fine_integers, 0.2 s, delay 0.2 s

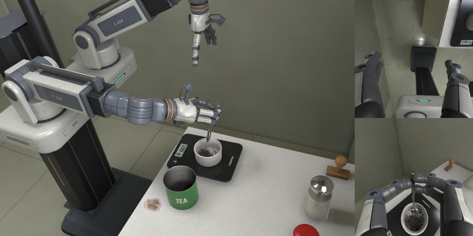R 643 -41 204, 58 71 -40, 78 -62 5, 2, tips 0 -12 131, 12 7 130, -12 6 131. L 503 203 244, 1 0 -100, 0 -100 0, 126, tips 0 75 145, 12 -74 147, -12 -74 147. Camera 945 -734 827, -41 64 -65, 89 44 -13
64268,-4146,20394,-20703,-10405,-13801,178,0,-1198,13069,1152,746,13005,-1151,632,13071,50266,20300,24398,-31399,0,-79,12610,0,7514,14545,1152,-7409,14653,-1151,-7409,14653

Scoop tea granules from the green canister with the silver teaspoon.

63038,-11861,23149,-20461,-9094,-14327,0,0,-770,12779,1151,425,12974,-1152,523,13065,50263,20283,24402,-31397,2,-81,12610,0,7516,14543,1152,-7410,14652,-1151,-7410,14652
